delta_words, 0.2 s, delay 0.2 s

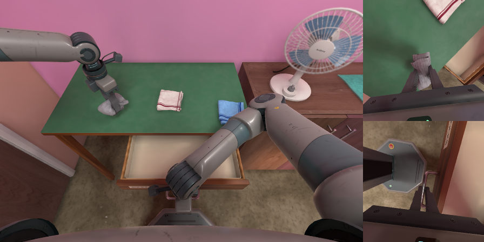R 7 677 122, 1 100 2, -1 -2 100, 12. L -281 524 448, 0 100 1, 75 1 -66, 31. Base. Head 0 54. Camera 710, 0 82 58, 100 0 0

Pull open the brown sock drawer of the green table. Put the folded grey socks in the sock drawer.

R down 1 near 5 tipnear 1 cw 1 open 18 L right 81 down 3 near 52 ccw 36 close 1 B500500500
